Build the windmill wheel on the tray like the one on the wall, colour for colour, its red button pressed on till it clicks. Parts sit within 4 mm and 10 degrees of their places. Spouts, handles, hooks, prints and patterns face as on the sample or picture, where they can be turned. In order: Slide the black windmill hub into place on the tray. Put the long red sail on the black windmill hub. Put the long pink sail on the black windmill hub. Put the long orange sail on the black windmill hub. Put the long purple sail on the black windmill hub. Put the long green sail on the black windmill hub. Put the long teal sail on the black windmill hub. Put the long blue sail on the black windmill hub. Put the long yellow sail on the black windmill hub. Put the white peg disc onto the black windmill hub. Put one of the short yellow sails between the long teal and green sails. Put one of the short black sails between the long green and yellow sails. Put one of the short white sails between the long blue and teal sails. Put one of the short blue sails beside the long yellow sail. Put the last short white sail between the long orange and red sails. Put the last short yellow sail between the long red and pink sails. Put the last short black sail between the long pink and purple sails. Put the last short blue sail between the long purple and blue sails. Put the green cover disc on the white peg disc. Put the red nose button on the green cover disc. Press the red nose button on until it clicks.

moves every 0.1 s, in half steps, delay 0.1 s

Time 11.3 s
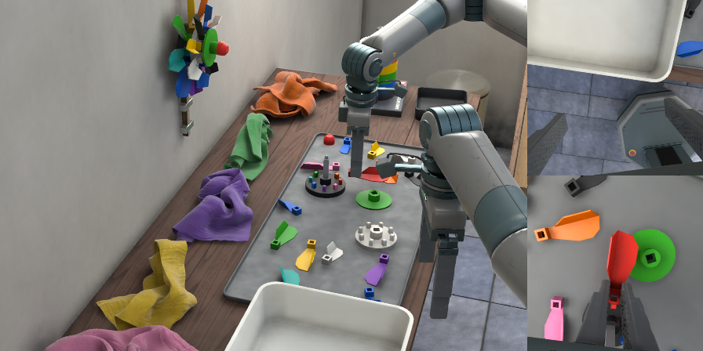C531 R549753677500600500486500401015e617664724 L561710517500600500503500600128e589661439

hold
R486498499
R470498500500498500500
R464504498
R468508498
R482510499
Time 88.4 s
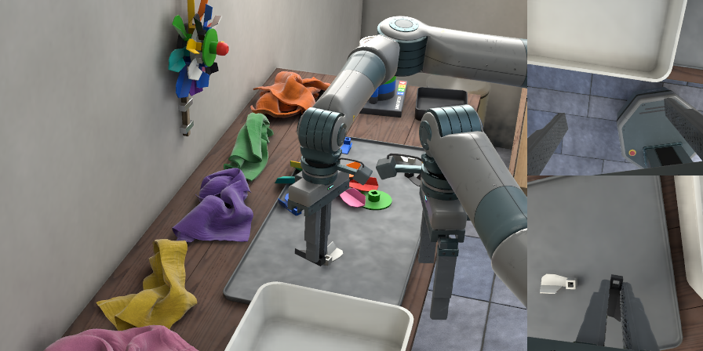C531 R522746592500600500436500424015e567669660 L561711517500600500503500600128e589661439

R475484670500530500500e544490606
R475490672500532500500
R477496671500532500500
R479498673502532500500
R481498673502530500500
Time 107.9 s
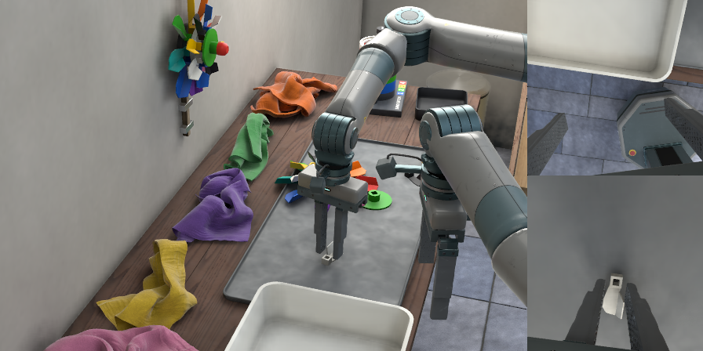C531 R530760607500600500416500554027e573671678 L561711517500600500503500600128e589661439

R502506502500500500473
R502502502
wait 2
R502496502
R502474508
R505446520500504500500
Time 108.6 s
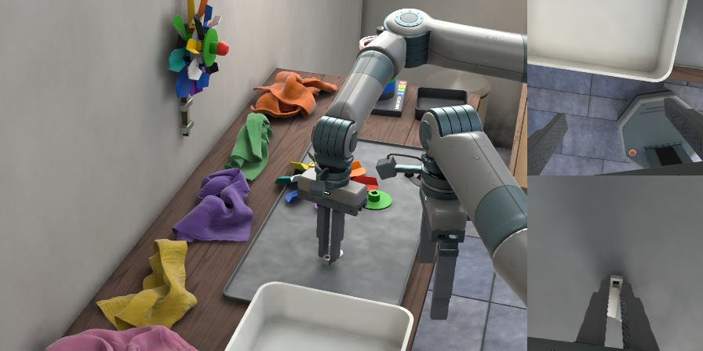C531 R530761607500600500416500554015e573672678 L561711517500600500503500600128e589661439

R511422555500516500500
R519414597500528500500e548448578
R527428637500540500500
R533448660500546500500
R535470672500550498500
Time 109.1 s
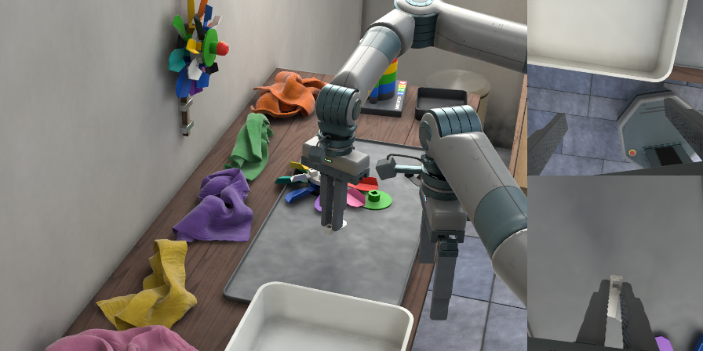C531 R532748620499600500424500565015e580664689 L561711517500600500503500600128e589661439

R536484676500552498500
R536492676500552498500e600504603
R535498674502550500500e601504593
R535502668502546500500
R533506658502540500500
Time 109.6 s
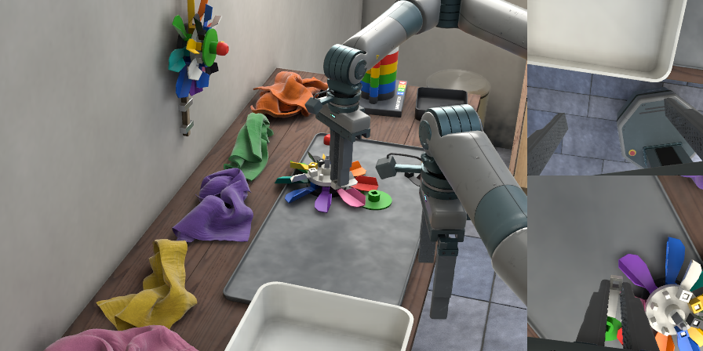C531 R538744656500600499451501587015e601663713 L561711517500600500503500600128e589661439

R525510629502528500500
R519512597502516500500
R513510557502508500500
hold
hold
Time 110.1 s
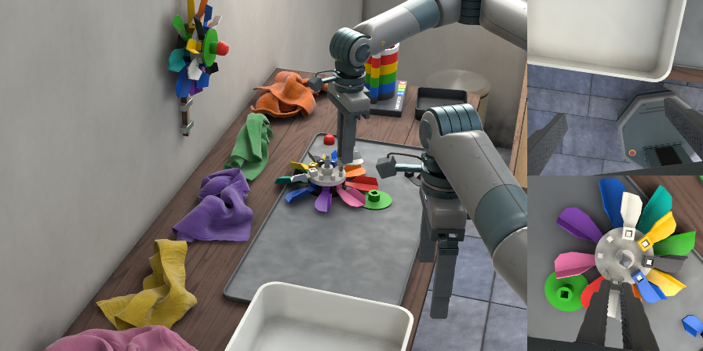C531 R543746681500600500469500595015e616666724 L561710517500600500503500600128e589661439

hold
hold
R500500500500498500500
R500504500500496500500
R500506500
R500510500
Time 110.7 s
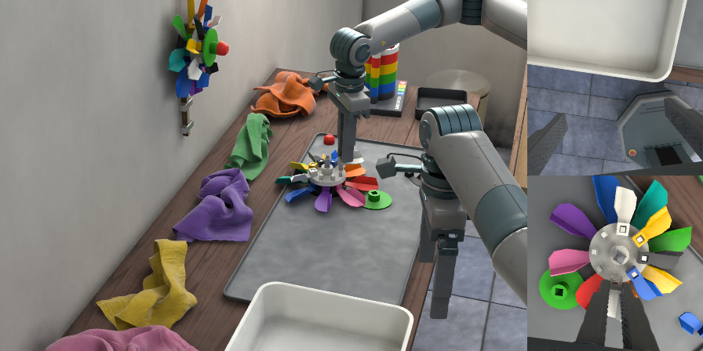C531 R543747682500600500469500595015e616666724 L561711517500600500503500600128e589661439

R502514498
R502516498500502500500
R504516498
R502512500
R502508500
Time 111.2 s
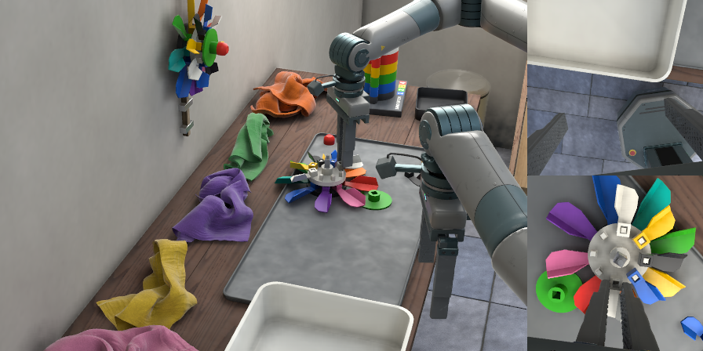C531 R543750682500600500468500595015e616668724 L561711517500600500503500600128e589661439

hold
hold
hold
R502498498500502500510
R502498498500502500503
R502492498
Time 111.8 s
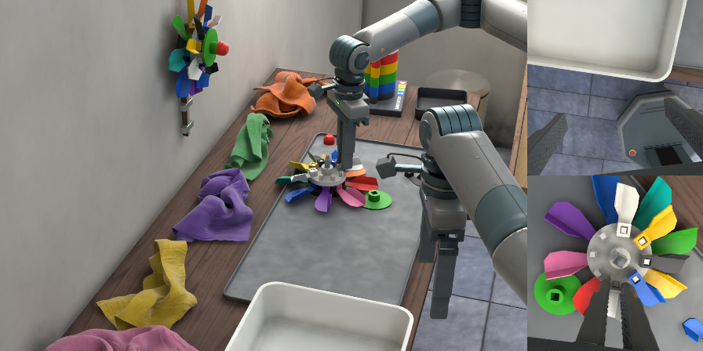C531 R543751682500600500469500595015e616668724 L561711517500600500503500600128e589661439

R502478500
R512462501500498502500e508482504
R532452508500494500500
R565454517500480500500
R602464529500456500500
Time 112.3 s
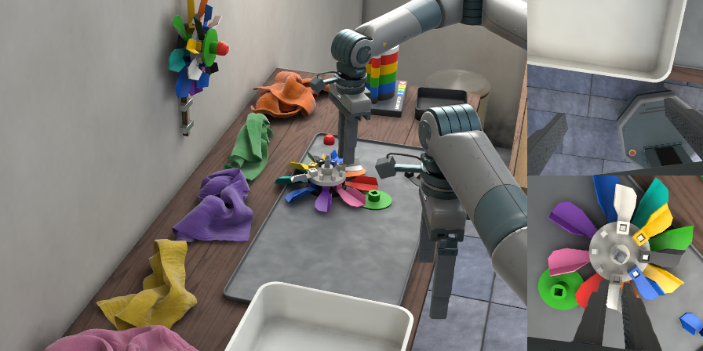C531 R545747682500600500468500595018e618666725 L561710517500600500503500600128e589661439

R632478537500434500509
R648488542500420500500
R652500542500414498500
R652514542500412498500
R640534539500416498500
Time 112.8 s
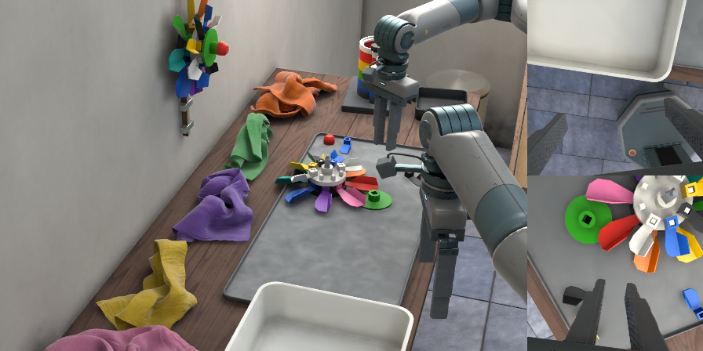C531 R569742690499600500432499573027e642669735 L561710517500600500503500600128e589661439

R622556532500422498500
R591566523500440498500
R557564513500462498500
R530550506
hold
